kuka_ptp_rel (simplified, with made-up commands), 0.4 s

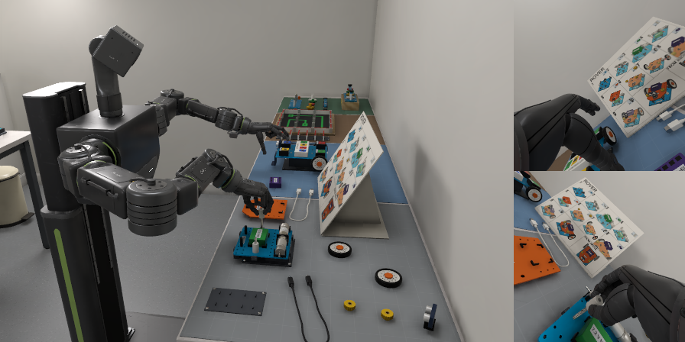R joints 92 41 -97 130 38 -72 82, 479 -45 96, 22 7 -97, 92 31 23, 8, tips 13 29 104, 20 49 105, 4 50 104, -9 36 47, -18 36 42. L joints 95 102 -101 137 17 -43 76, 468 382 143, 56 6 -83, -82 -10 -56, 81, tips 13 11 103, 20 -89 104, 5 -89 105, -9 -33 56, -18 -32 50. Torso joints 610. Base. Camera 644 -1075 645, -15 91 -38, 99 16 -1

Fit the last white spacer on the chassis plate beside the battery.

R: PTP_REL {A1 -0.81, A2 -0.72, A3 -0.45, A4 -0.34, A5 -0.87, A6 -0.80, A7 0.54}
R: GRIP(0.0)
